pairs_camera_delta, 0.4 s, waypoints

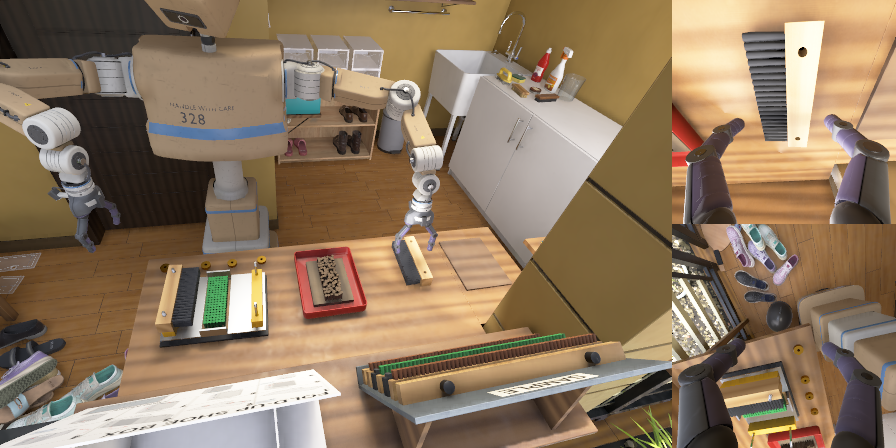R -627 25 936, -8 73 68, 13 -67 73, 91, tips 0 -54 146, 0 53 147. L 258 80 1140, -4 88 48, 98 -5 18, 95, tips 0 56 146, 0 -55 147. Base. Camera 1689, 8 -73 -68

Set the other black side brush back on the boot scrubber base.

R: position x=+1 y=+0 z=+0 grip=+1 thumb thumb_x=+0 thumb_y=-1 thumb_z=+0 index index_x=+0 index_y=+1 index_z=+0 | L: position x=-3 y=+36 z=+31 grip=-1 thumb thumb_x=+0 thumb_y=+0 thumb_z=+0 index index_x=+0 index_y=+0 index_z=+0 | base forward=+0 left=+0 turn_left=+0.0
